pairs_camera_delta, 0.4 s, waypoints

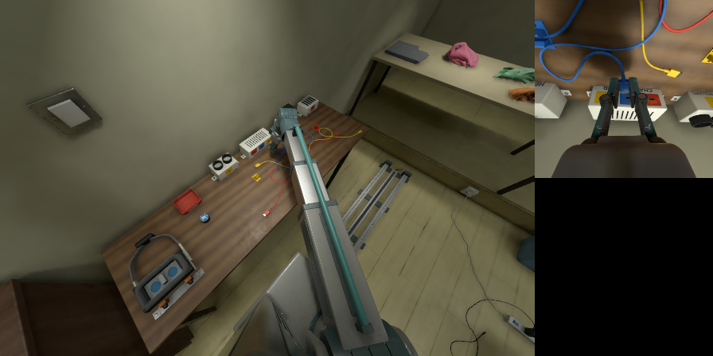R 32 -157 921, -20 38 90, -60 68 -42, 16. Base. Camera 768, 0 -53 -85

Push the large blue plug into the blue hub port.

position x=-34 y=+4 z=+18 rotation rx=+0.0 ry=+4.2 rz=+6.8 grip=-16 | base forward=+0 left=+0 turn_left=+0.1
